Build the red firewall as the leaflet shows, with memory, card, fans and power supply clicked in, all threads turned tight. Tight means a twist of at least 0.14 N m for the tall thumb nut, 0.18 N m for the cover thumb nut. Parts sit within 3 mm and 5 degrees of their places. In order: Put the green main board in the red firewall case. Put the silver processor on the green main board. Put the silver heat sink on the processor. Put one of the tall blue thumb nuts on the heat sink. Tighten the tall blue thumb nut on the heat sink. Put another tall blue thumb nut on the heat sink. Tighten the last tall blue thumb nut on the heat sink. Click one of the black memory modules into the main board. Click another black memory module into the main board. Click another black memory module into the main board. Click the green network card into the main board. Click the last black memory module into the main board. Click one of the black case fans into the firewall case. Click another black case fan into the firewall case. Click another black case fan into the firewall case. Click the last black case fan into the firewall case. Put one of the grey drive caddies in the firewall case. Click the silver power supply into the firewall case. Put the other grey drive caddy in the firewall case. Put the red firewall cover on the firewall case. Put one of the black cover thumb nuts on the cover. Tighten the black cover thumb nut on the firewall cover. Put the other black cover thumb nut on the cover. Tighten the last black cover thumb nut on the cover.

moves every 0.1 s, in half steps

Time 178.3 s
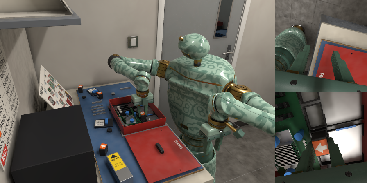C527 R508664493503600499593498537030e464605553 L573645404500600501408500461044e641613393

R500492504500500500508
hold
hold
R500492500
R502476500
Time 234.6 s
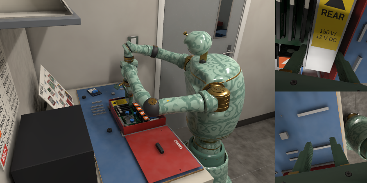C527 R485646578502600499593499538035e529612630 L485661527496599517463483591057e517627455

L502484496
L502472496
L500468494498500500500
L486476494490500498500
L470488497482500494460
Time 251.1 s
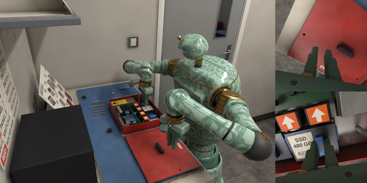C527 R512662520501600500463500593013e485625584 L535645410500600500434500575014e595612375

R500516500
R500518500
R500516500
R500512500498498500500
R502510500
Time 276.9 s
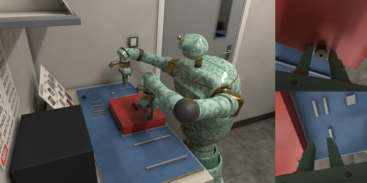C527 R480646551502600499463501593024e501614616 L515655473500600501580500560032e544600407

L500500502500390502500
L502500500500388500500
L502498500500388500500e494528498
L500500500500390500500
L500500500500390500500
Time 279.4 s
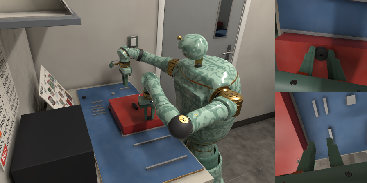C527 R480645551502600500463501593024e501614616 L515655473500600501401500484024e540619408

L500500500498612500500e504474494
L500500500498612500500
L500500500500610500500
L500500500500610500500
L500500500500612502500
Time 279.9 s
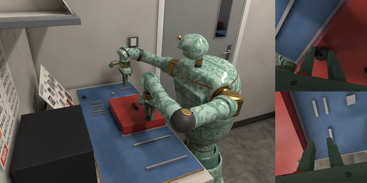C527 R480645551502600500463501593024e501614616 L515655473500600501436500577024e542611407

L498500500500612502500
L498500500500610502500
L498500502500610502500
L498500502500612502500e504482500
L498500502500612502500
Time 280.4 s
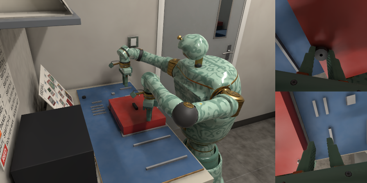C527 R480645551502600500463501593024e501614616 L515655473500600500534499594024e543604407

L500500502500612502500
L500500502500612502500
L500500502500612502500
L500500502500610502500
L500500504500612500500
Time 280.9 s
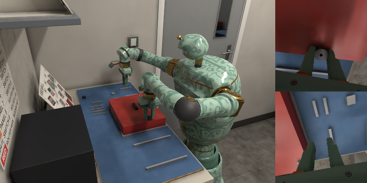C527 R480645551502600500463501593024e501614616 L515655473500600500598500519024e544599407

L500500504500612500500
L500500504500612500500
L502500502500612500500e502494500
L502500502500612500500
L502500502500610500500
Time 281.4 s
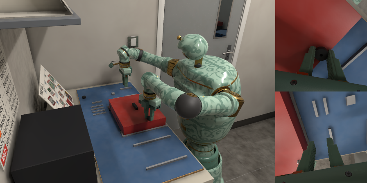C527 R480646551502600500463501593024e501614616 L515655473500600501565501424024e545595407

L502500502500612500500
L502500502500612500500
L502500502500612500500
L502500502500610500500
L502500500500604500500
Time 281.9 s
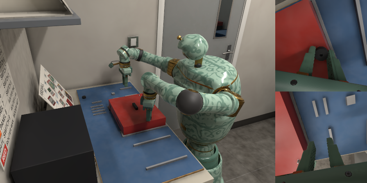C527 R480646551502600500463501593024e501614616 L515655473500600501469501405024e546592408

L502500500500566500500
hold
hold
hold
L502500500500454500510
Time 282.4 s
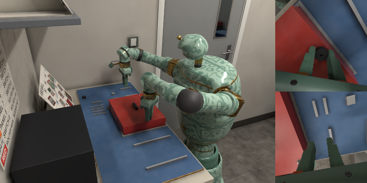C527 R480646551502600499463501593024e501614616 L515655473500600501454501411029e546591409

L502500500500408500508
L502498500500390500500
L502498500500388500500
L500498502500388500500
L500500502500388500500
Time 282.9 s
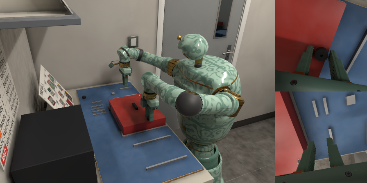C527 R480645551502600499463501593024e501614616 L515655473500600501552500414032e546593408

L502500500500388500500
L502500500500388502500
L500498500500390500500
L500498500500390500500e494520498
L500500500500388500500
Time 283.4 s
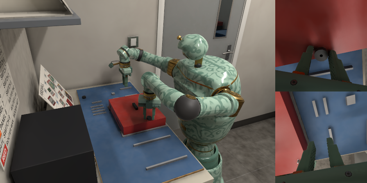C527 R480646551502600499463501593024e501614616 L515655473500600500600500501032e545597407

L502500500500390500500
L500498500500388502500
L500500500500388502500
L502500500502390500500
L502500500500388500500
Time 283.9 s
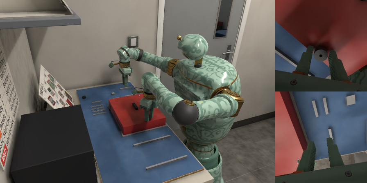C527 R480646551502600499463501593024e501614616 L515655473500600501549499587032e544602407

L500498500500390500500
L500500500500390500500
L500500500500388500500
L502500500500388500500e494530500
L502498500500388500500
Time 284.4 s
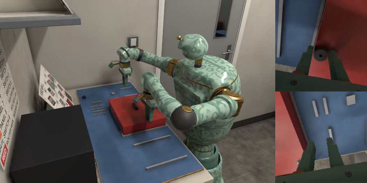C527 R480646551502600499463501593024e501614616 L515655473500600500450500586032e542608407

L502500500500390500500
L502500500500390500500
L502500500500390500500
L502498500500390500500
L502500500500390500500
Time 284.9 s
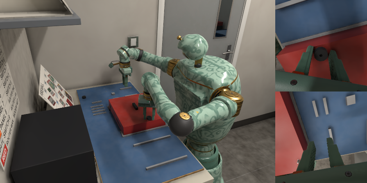C527 R480646551502600499463501593024e501614616 L515655473500600500400500501032e541615407

L502500500500390500500
L502500500500388500500
L500498500500388500500e494536510
L500498502500396500500
L502500502502436500500
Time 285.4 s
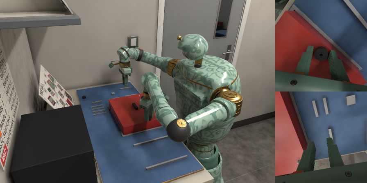C527 R480646551502600499463501593024e501614616 L515655473500600500444501417032e540624409

L502500500500478500500
hold
hold
L502500500500546500468
L502500500500592500500
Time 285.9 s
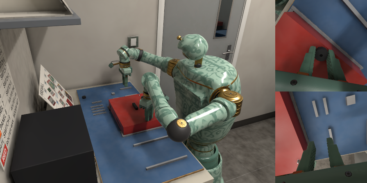C527 R480646551502600499463501593024e501614616 L515655473500600500429500429023e540624409

L500500500500612500500
L500500500500612500500
L500500500500612500500
L500500500500612500500
L500500500500612500500
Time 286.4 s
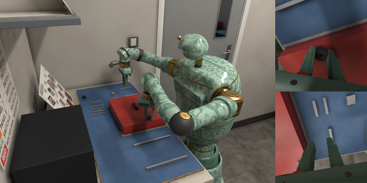C527 R480645551502600500463501593024e501614616 L515655473500600501403500526023e541615407

L500500500500610500500
L500500500498610500500
L500498500498612500500e502478502
L500498500498612500500
L500498502500610500500
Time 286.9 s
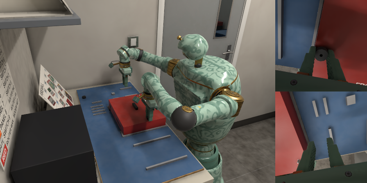C527 R480645551502600500463501593024e501614616 L515655473500600501473499596023e542608406

L500498502500610502500
L500498502500610502500
L500498502500612502500
L500498502500612502500
L500500502500612502500
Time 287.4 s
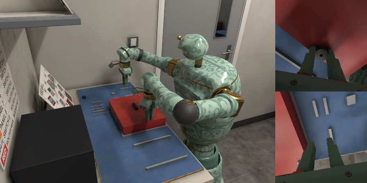C527 R480645551502600500463501593024e501614616 L515655473500600501569499572023e544602407

L500500502500612502500
L500500502500612502500
L500500502500612500500
L500500502500612500500
L502500502500610500500
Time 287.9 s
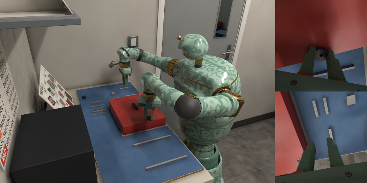C527 R480645551502600500463501593024e501614616 L515655473500600501597500477023e545596407

L502500502500610500500
L502500502500612500500
L502500502500612500500
L502500502500612500500
L502500502500612500500
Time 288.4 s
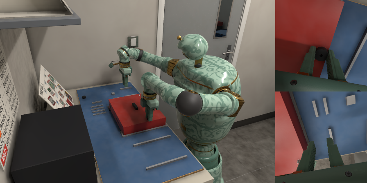C527 R480646551502600500463501593024e501614616 L515656473500600501529501404023e546593408

L502500502500612500500
L502500500500610500500
L502500500500604500500
L502500500500566500500
hold
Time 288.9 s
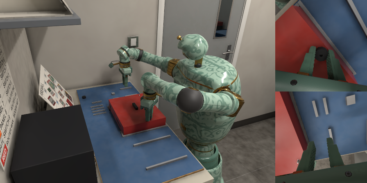C527 R480646551502600499463501593024e501614616 L515656473500600501451501413023e547590409

hold
L502500500500500500500
L502500500500492500510
L502500500500452500500e496512496
L500498500500410500500
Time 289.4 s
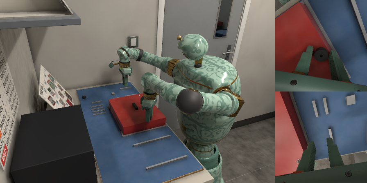C527 R480646551502600499463501593024e501614616 L515656473500600501473501404033e546591409

L500498500500390500500
L500498502500386500500
L502498502500386502500
L502500500500386502500
L502500500500386500500
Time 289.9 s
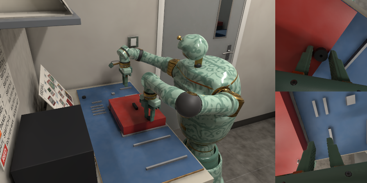C527 R480645551502600499463501593024e501614616 L515656473500600500571500429033e546594408

L500498500502386500500
L500498500502386500500
L500500500500386500500
L500500500500386500500
L502500500500386500500
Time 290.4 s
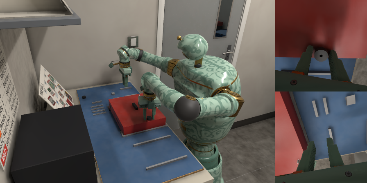C527 R480646551502600499463501593024e501614616 L515656473500600501596500528033e545598407

L500500500500386500500
L502498500500394500500
L502500500500434500500
L500500500500476500500
hold
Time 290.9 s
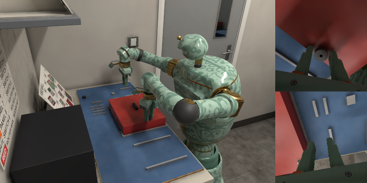C527 R480646551502600499463501593024e501614616 L515656473500600501562499579033e544601407

hold
L502498502500544500467
L502498502500586500500e502492500
L502498500500602502500
L502498500500600502500
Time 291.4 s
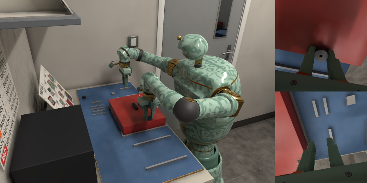C527 R480646551502600499463501593024e501614616 L515656473500600501595500530024e544599407

L502498500500600500500
L502498500500602500500
L500498500500602500500
L500498500500602500500
L500498500500604502500
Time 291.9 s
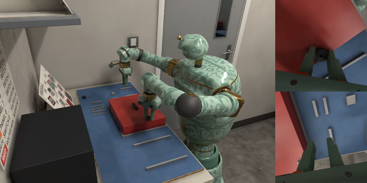C527 R480645551502600500463501593024e501614616 L515656473500600501581500441024e545595408

L500498500500596502500
L500498500500562502500
hold
L500498500500508500500
hold
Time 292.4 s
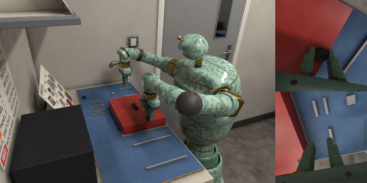C527 R480646551502600499463501593024e501614616 L515656473500600501555500416024e546594408

hold
L500498500500502500510
L500496500500502500508
L500482500
L502470496500498500500
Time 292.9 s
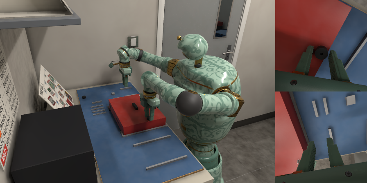C527 R480646551502600499463501593024e501614616 L515653473500600501554500416032e546593408

L509464476500486500500
L517464450500470500500
L524476425500454500500
L528488407500442500500
L531494401500438500500
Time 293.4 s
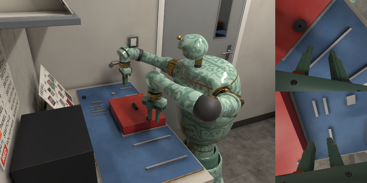C527 R480646551502600499463501593024e501614616 L520647455500600501582501442032e558591396

L533494401498436500500
L533494399498436498500
L531494399498436498500
L531496399498436500500
L531496399498436500500
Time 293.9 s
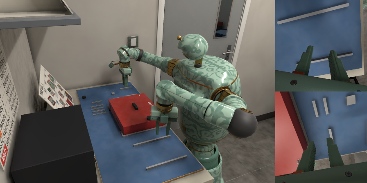C527 R480646551502600499463501593024e501614616 L528646428499600501600501498032e581595382

L531494403500438500500
L528494409498444500500
L522496429498458498500
L513498454498472498500
R500500500 L507500478498484498500
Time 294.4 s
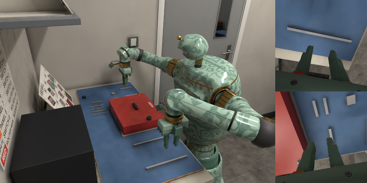C527 R480646551502600499463501593024e501614616 L534645410500600501593500537032e598600377

L502498492
hold
hold
B500500501
B500500509
B499500525
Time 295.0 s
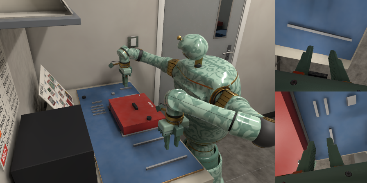C527 R480646550502600499462501593024e500614615 L535645409500600500592500539032e599600377

B499500542
B499500555
B499500563
B499500567
B499500565
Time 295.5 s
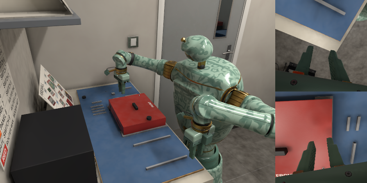C527 R476646524502600500444501583024e483614592 L559645397500600500582500557032e629600379

B498500557
B499500545
B499500530
hold
hold
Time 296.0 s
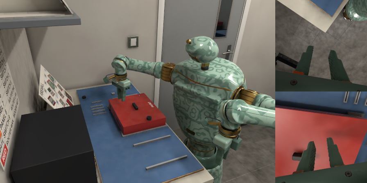C527 R478646505502600500433501574024e474614573 L578645391500600501573500568032e649600384

hold
hold
hold
R488500510500510500517
R469502523500522500500
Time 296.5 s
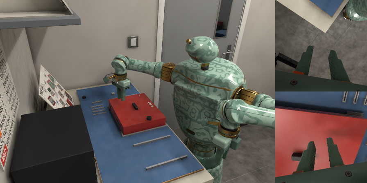C527 R477646506502600500435501576030e475614574 L578645391500600500573500568032e649600384

R447504541500538500500
R429506552500550500500
R418508560500558500500
R414508564500562502500
R412508564500562502500
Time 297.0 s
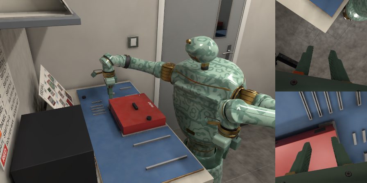C527 R457647519502600499476501597041e479615584 L578645391500600500573500568032e649600384

R412508564500560502500
R412508564502562502500
R412506564502562502500
R412506562500562502500
R412508562500562502500
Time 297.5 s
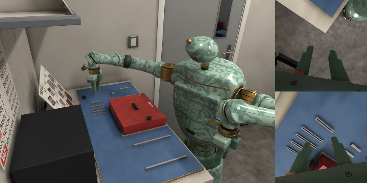C527 R433650536501600499533501594041e480616586 L578645391500600500573500568032e649600384

R412508562502562502500
R412508562502562502500
R421516556500556502500
R433526546500548502500
R457532529502530502500
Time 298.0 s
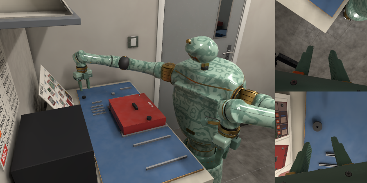C527 R411654552501600498576500564041e476616577 L578645392500600500573500568032e649600384

R482532512
R496520502
R500506500500500502500
hold
R500498500
hold
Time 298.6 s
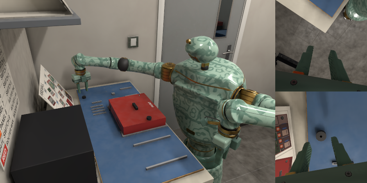C527 R409659553500600499580500560041e476618576 L578645391500600500573500568032e649600384

R500500500
R502514500
R502528500
R500542500
R500548502
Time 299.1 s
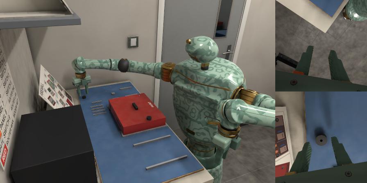C527 R409666553500600499580500560041e476620577 L578645392500600500573500568032e649600384

R502538500
R502522500
R502510500
hold
hold
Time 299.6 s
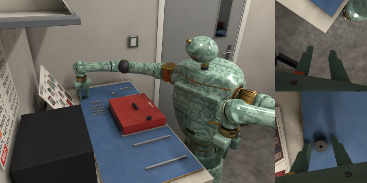C527 R409671553500600499580500560041e476622578 L578645392500600500573500568032e649600384

R500498500500500500460
hold
hold
hold
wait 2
R500484500
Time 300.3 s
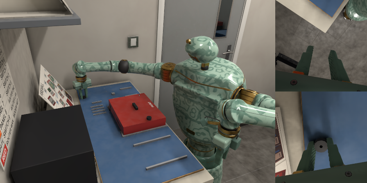C527 R409670553500600499580500560024e476622578 L578645392500600500573500568032e649600384

R502468500500498500500
R514448492500484500500
R529434481500466500500e508474516
R549442465500440500500
R567460454500416500500
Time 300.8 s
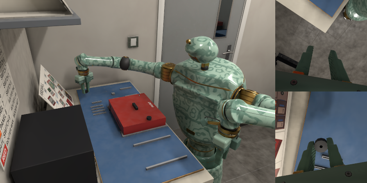C527 R416657547499600499555501584024e478618581 L578645391500600500573500568032e649600384

R575478448500406498500
R575488448500404496500
R575492446498404496500
R575494446498404498500
R575494446500404498500
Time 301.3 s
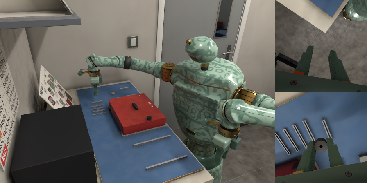C527 R437654533500600499469501595024e481618587 L578645392500600500573500568032e649600384

R575494446500404498500
R573494446500404498500
R575494446500404498500
R575494446500404498500
R575492446500404498500
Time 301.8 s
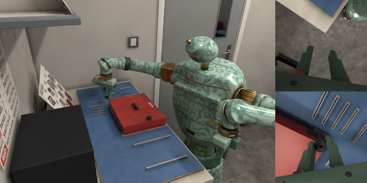C527 R457652519500600500407500536024e479619584 L578645392500600500573500568032e649600384

R573492448500404498500
R575494446500404498500e483500464
R575494446500404498500
R575492446500406498500
R573494446500406496500
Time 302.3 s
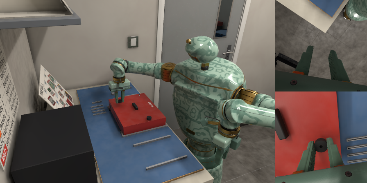C527 R477650505501600500413501450024e475620574 L578645391500600500573500568032e649600384

R573494448500406498500
R573492450498408498500
R567492452498416498500
R551494463500434498500
R535498475500456500500
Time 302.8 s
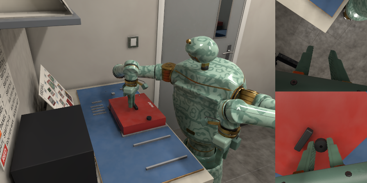C527 R493649493502600501470501404024e470622556 L578645391500600500573500568032e649600384

R518498488500478500500
hold
hold
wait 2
B500500499
B498500491
